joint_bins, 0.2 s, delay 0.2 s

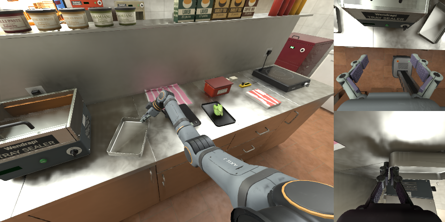R joints 48 2 49 37 -79 -66, 704 -112 887, 30 56 -78, -89 46 -1, 3. L joints 22 111 126 109 -78 -142, 421 335 1181, 35 -3 -94, 6 -100 5, 106. Torso joints 715. Camera 131 -32 1457, 69 -29 -67, -38 -92 0

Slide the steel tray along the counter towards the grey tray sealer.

122 123 138 123 124 130 0 128 127 128 128 127 128 255 128
